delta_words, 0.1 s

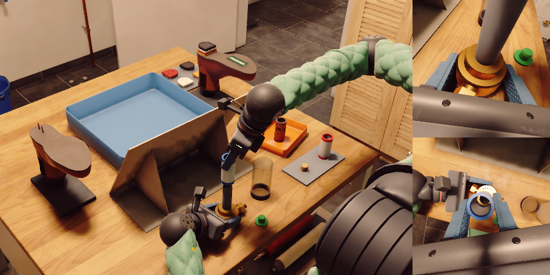R 63 780 939, -35 92 14, 37 0 93, 35. L 61 972 940, 60 42 68, 75 0 -67, 68. Camera 993, 0 60 80, 100 -1 0

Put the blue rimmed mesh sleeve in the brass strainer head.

R down 4 tipaway 0 close 10 L down 1 tipaway 0 close 10
